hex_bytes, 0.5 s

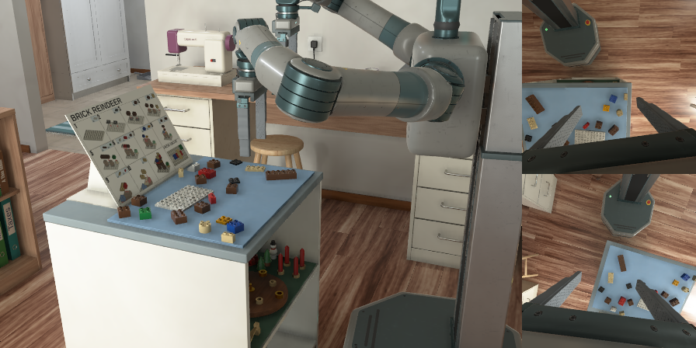R 77 355 1777, 0 100 0, -27 0 -96, 128. L -25 437 1340, 0 100 0, -27 0 -96, 128. Camera 685, -1 36 93, 100 2 0

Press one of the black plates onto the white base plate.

84A6ED7FC80480388E0007526F180480480388E000
